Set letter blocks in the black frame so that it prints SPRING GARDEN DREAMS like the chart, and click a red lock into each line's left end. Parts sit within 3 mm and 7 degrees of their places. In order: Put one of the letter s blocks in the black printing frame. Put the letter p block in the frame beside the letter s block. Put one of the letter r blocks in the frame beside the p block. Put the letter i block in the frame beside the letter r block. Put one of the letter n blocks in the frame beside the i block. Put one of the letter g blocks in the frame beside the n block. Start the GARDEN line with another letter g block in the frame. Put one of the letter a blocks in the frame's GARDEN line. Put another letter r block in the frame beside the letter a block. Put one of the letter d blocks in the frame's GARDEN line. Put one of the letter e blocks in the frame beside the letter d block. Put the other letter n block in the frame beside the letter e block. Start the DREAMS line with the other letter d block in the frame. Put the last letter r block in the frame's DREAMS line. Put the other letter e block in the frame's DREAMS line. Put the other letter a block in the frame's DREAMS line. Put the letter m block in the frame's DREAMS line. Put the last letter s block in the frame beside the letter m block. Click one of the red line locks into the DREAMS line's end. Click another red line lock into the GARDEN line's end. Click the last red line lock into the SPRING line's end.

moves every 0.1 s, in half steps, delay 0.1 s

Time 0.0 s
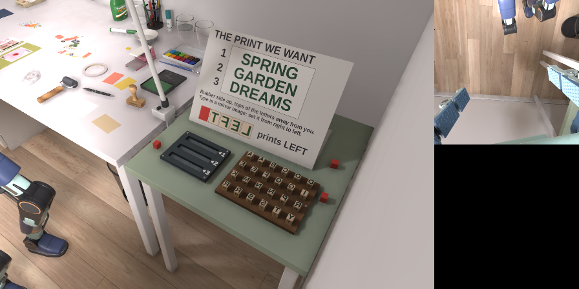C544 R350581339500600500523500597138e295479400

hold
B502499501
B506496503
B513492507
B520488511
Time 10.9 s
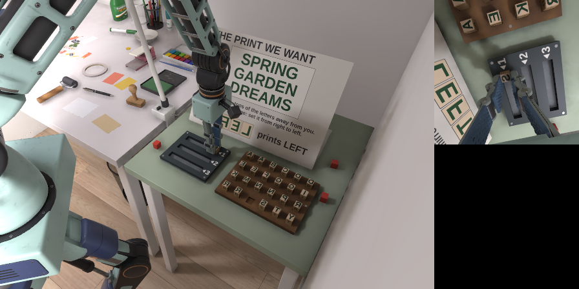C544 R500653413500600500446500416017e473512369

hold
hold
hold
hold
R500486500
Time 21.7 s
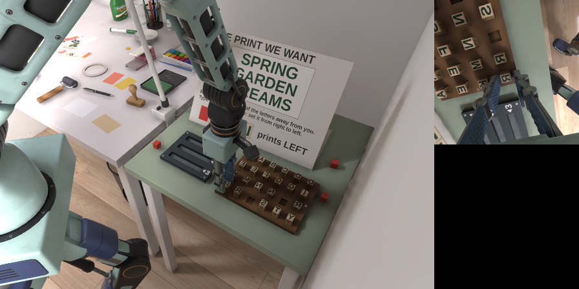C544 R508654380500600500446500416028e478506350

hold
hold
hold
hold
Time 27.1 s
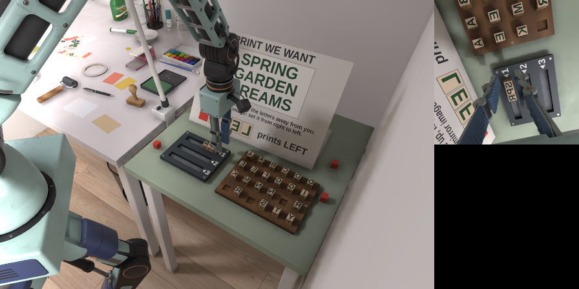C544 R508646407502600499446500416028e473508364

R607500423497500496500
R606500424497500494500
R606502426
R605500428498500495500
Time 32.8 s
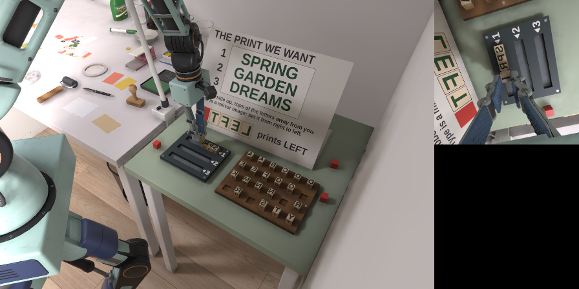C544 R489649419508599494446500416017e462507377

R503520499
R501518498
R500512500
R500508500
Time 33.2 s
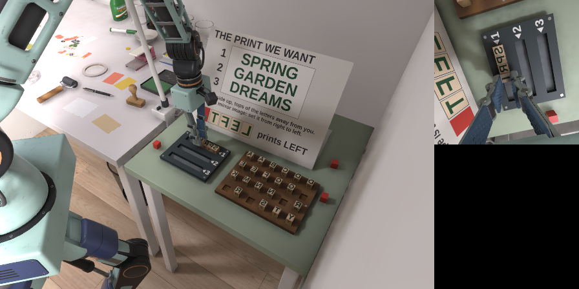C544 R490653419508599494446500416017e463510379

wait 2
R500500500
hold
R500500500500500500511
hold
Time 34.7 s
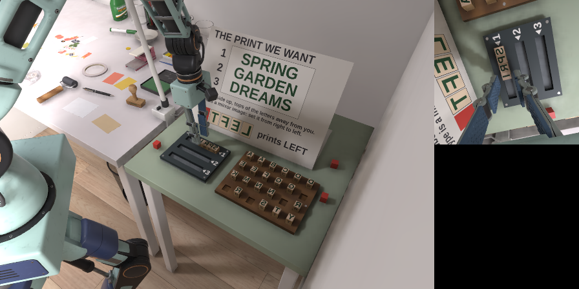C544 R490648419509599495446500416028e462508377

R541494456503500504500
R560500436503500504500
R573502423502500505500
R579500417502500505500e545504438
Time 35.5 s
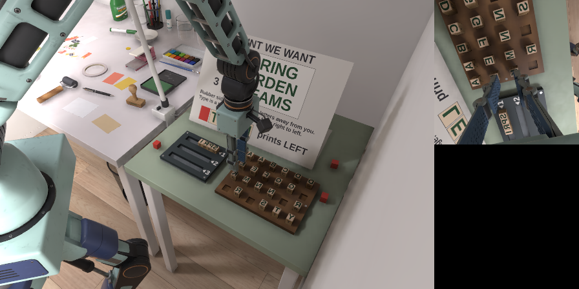C544 R519647390502600499445500416028e477507354

R549502449
R533502467502500501500
R518504482499500502500
R506504492
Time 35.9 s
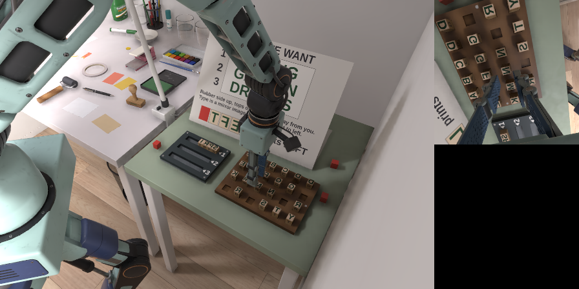C544 R528647380500600500446500416028e484510344

hold
R500500500
hold
R500502500
R500514500
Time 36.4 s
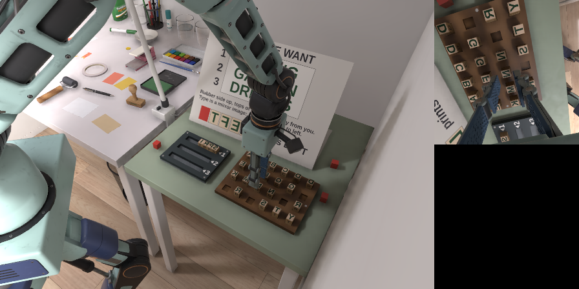C544 R529648380500600500445500416028e484511344

R500526500
R500526500
R498520499
R500512500
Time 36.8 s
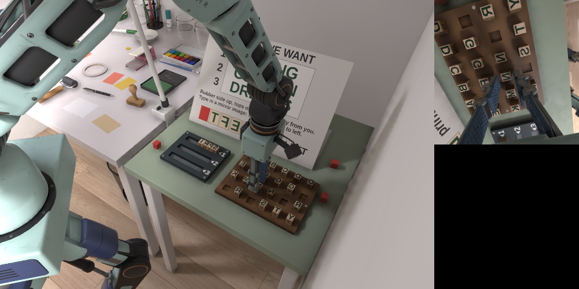C544 R529652380500600500445500416028e486514345

R500506500
hold
R500500500500500500472
hold
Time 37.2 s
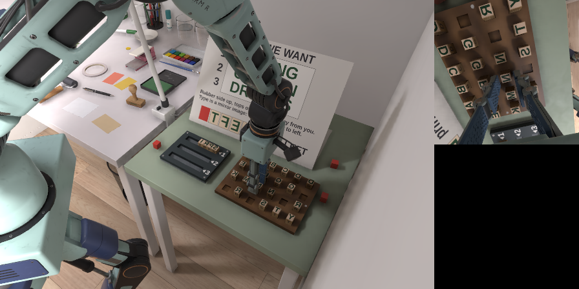C544 R529653380500600500445500416028e487515345

hold
hold
hold
hold
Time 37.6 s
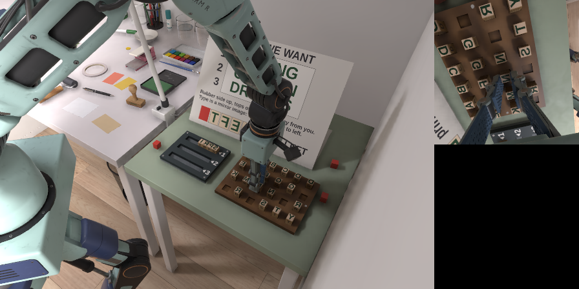C544 R529653380500600500445500416017e487515345

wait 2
R500486500
R500468500
R494458503
R487458511
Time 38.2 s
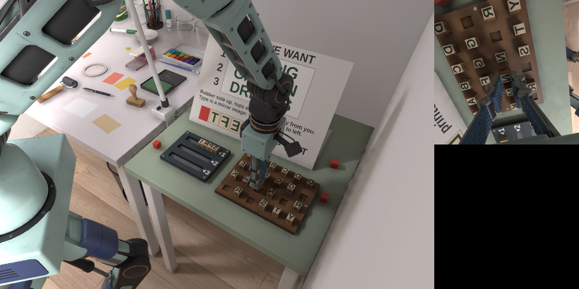C544 R529649380500600500445500416017e485513345

R474470529
R457484545
R437494566
R419498582
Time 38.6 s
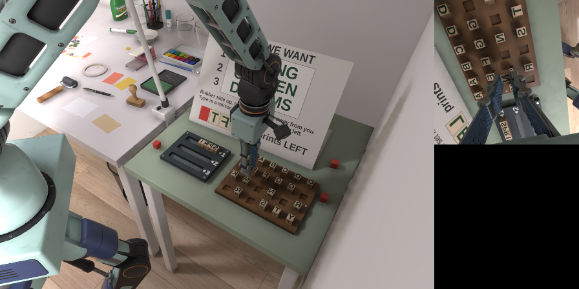C544 R521644387500600500445500416017e480507347

R412500587
R413500590502500501500
R413500590
R416500585
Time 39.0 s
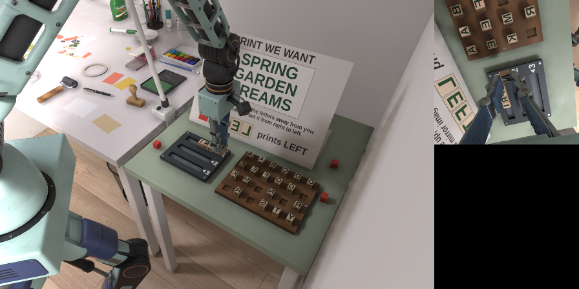C544 R502643406500600500445500416017e473505359

R429504572
R444506557
R463510537
R481510519
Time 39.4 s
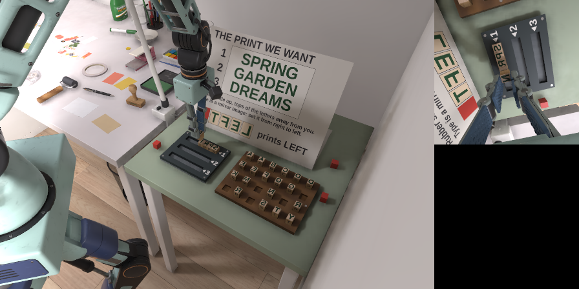C544 R488644420500600500446500416017e467506369

R494506508
hold
hold
hold
R500510500
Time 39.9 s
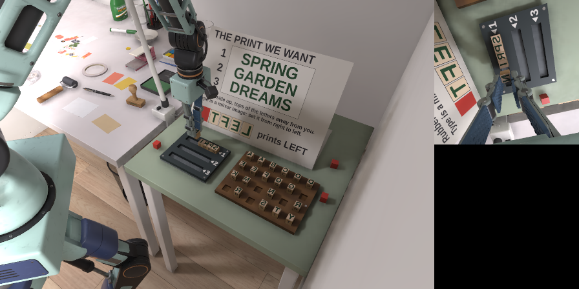C544 R486645421500600500446500416017e466507371

R500520500
R502524501
R503524499
R501522498
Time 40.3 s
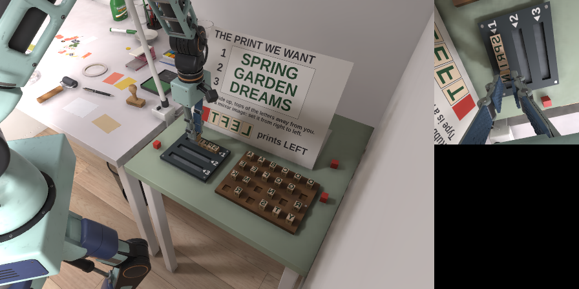C544 R486649422499600500445500416017e467509373

R500516500
R500512500
R501508498
R501504498
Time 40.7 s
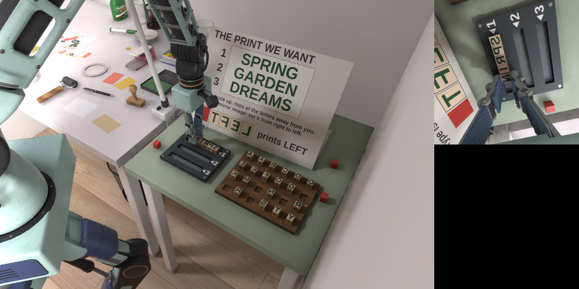C544 R487653421500600500445500416017e469511375

hold
hold
R500500500500500500511
hold
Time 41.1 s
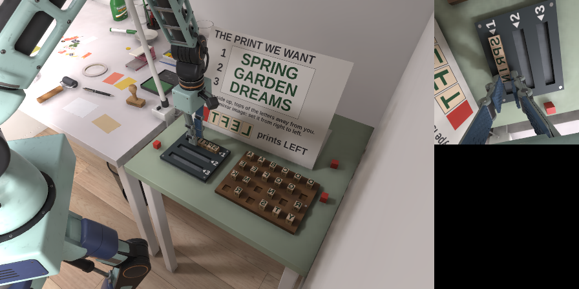C544 R487653421500600500445500416017e469511375

hold
hold
hold
hold
R500486500
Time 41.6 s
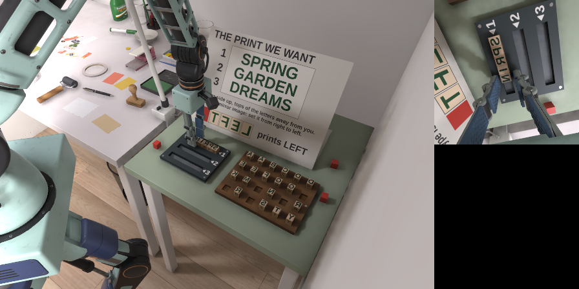C544 R487653421500600500445500416028e469511375

R502474501
R506470497e488480489
R512472490e491482486
R528482481e507490479
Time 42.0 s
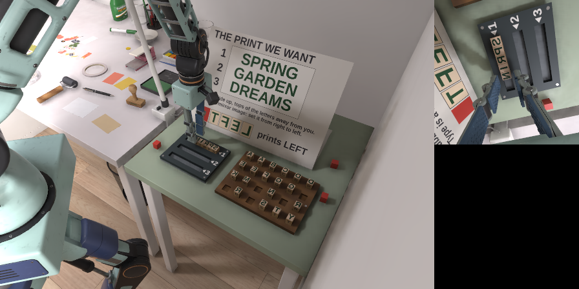C544 R487649421500600500445500416028e467508373

R547496466e521502473
R569502453e532506465
R585500440e538508457
R593500433e543510452
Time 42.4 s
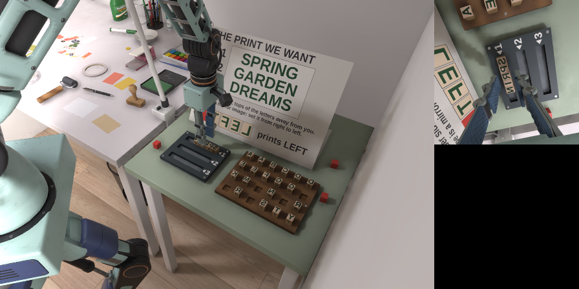C544 R497647414500600500446500416028e471508367

R593502433e541514451
R592500435e538518452
R593500433e537520454
R593500433e536522456
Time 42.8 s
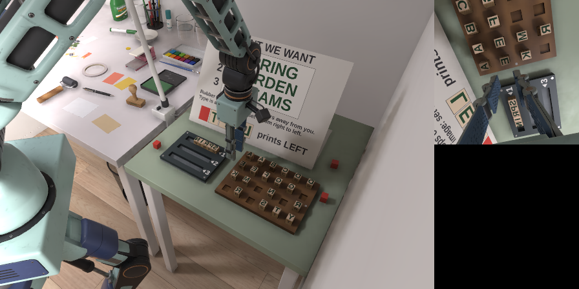C544 R517647400499600500446500416028e480511356

R589500436e535524458
R575502446
R557502460
R537504476
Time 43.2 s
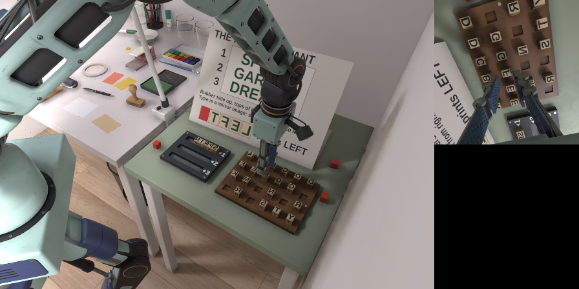C544 R536647387499600500445500416028e488516347

R520504488
R510502494
hold
hold
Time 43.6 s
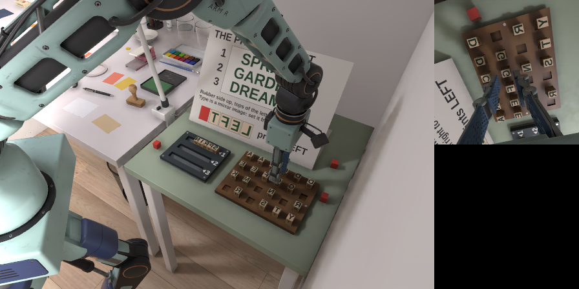C544 R542647383500600500445500416028e490519345

hold
hold
R500514500
R500528500
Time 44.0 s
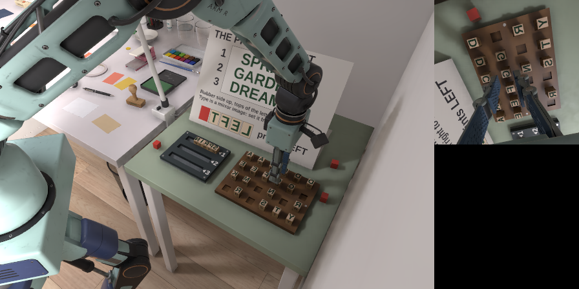C544 R542647383500600500445500416028e490518345

R500530500
R500520500
R500510500
R500506500
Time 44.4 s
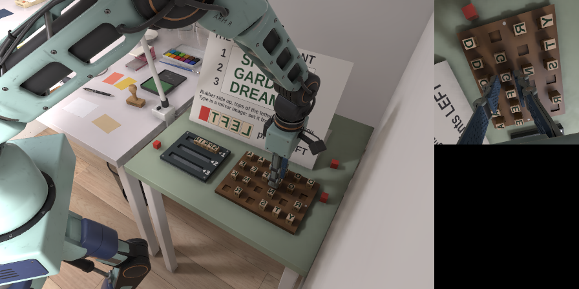C544 R542653383500600500445500416028e492522346

hold
hold
R500500500500500500472
hold
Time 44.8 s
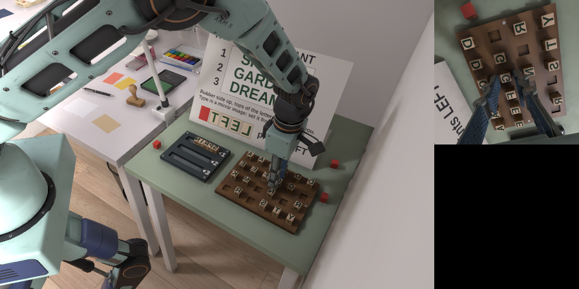C544 R542653383500600500445500416028e492522346

hold
hold
hold
hold
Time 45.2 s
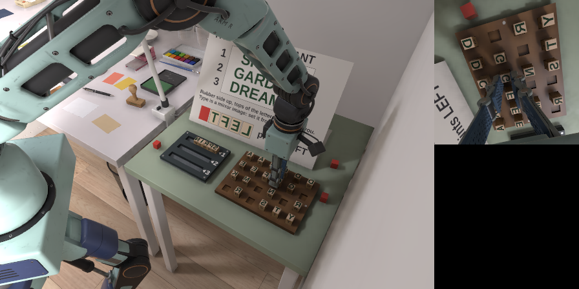C544 R542654383500600500445500416017e492522346

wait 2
R500484500
R500468500
R494458503
R486458511
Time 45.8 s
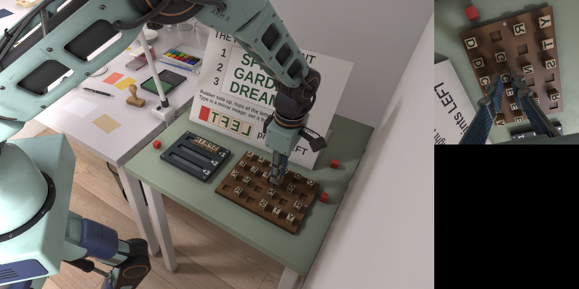C544 R542649383500600500445500416017e491520345

R468470524
R449484537
R429494551
R412498562
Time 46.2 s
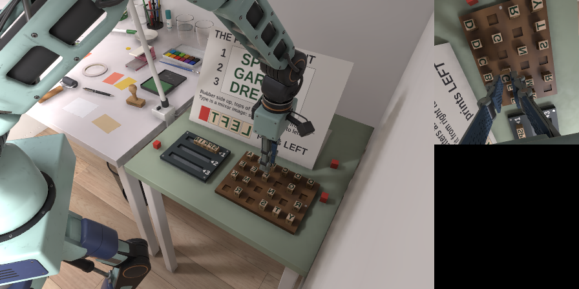C544 R534643389500600500445500416017e486514347

R401500570
R402500569
R402500569
R400500572
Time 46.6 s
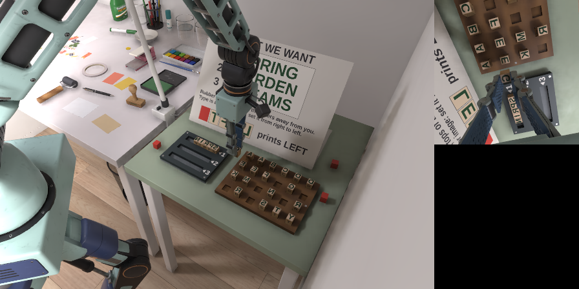C544 R512643404500600500445500416017e478508356

R398500571
R402500569
R419502557
R440506543
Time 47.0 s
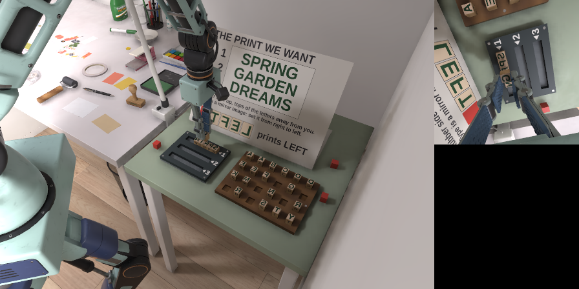C544 R491643418500600500446500416017e468505367

R461510527
R479510514
R492506507
hold
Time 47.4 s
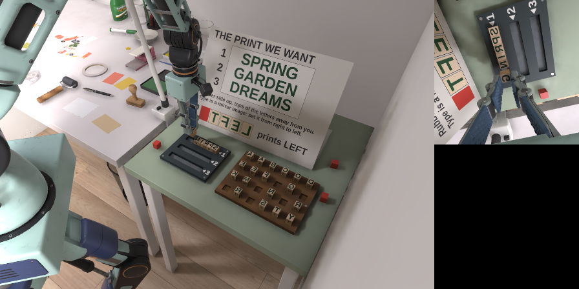C544 R483645424500600500446500416017e465506373

R500500500
hold
R500502500
R500512500
R500522500
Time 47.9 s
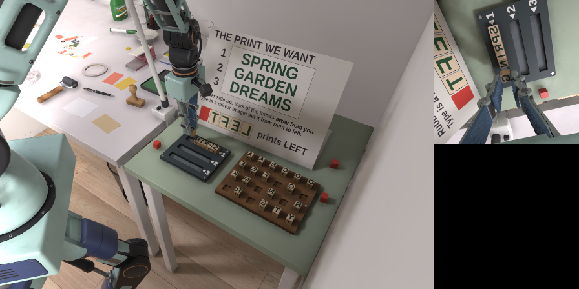C544 R483646424500600500445500416017e465506373

R500524500
R501522498
R503520499
R502518501501500498500
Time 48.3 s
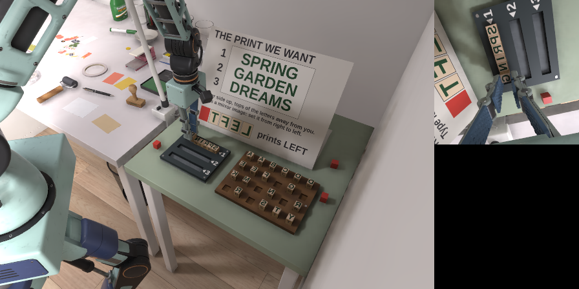C544 R483651423499600500445500416017e466509375

R500512500
R501506498
R501504498
hold
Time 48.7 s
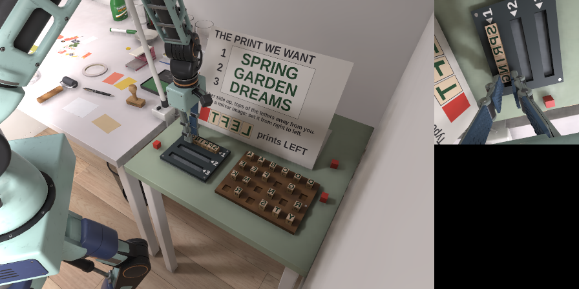C544 R483653423500600500445500416017e467511377

R500500500
hold
R500500500500500500511
hold
R500500500
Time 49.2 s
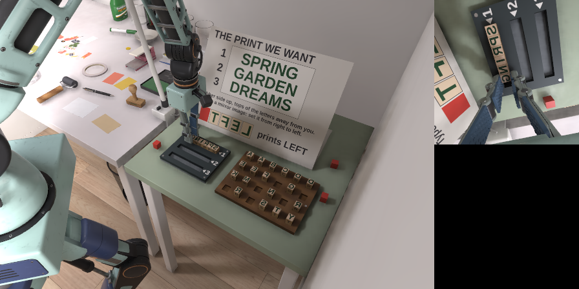C544 R483653424500600500445500416020e467511377

hold
hold
hold
R500486500
R501474498
